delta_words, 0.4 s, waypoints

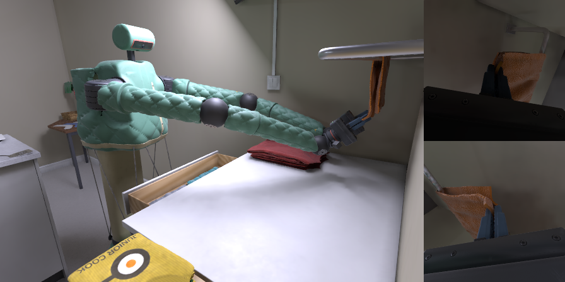R 601 207 920, 67 -64 -38, 55 77 -32, 4. L 720 207 1065, 67 -64 -38, -56 -77 32, 3. Base. Camera 1285, -1 29 96, 100 4 0

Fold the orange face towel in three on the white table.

R right 1 down 1 away 1 open 2 L right 1 down 1 away 1 close 3 B499497501
